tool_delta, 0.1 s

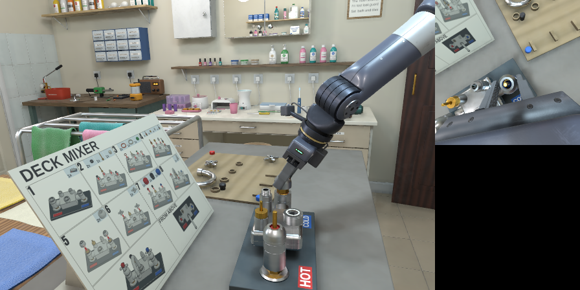R 140 298 702, -43 87 26, 52 0 86, 40. Base. Camera 416, -1 28 96, 100 4 0

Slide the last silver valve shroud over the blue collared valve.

R495500508500500500494 B500500500
